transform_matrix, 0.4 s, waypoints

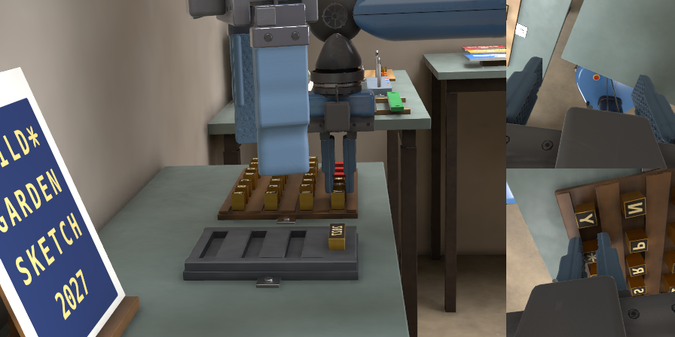R 369 -289 855, 0 0 -100, 97 -26 0, 16. L 550 265 1028, 0 0 -100, 0 -100 0, 94. Base. Camera 630 780 1125, -13 -97 -22, -99 14 -5
right matrix: 0.261 0.965 0.000 0.369 0.965 -0.261 0.001 -0.289 0.001 -0.001 -1.000 0.855; gripper: 0.016
left matrix: 1.000 0.000 0.000 0.550 0.000 -1.000 0.000 0.265 0.000 0.000 -1.000 1.028; gripper: 0.094
base: 0.000 0.000 0.000

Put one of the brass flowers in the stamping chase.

right matrix: 0.261 0.965 -0.001 0.385 0.965 -0.261 0.002 -0.278 0.002 -0.001 -1.000 0.895; gripper: 0.000
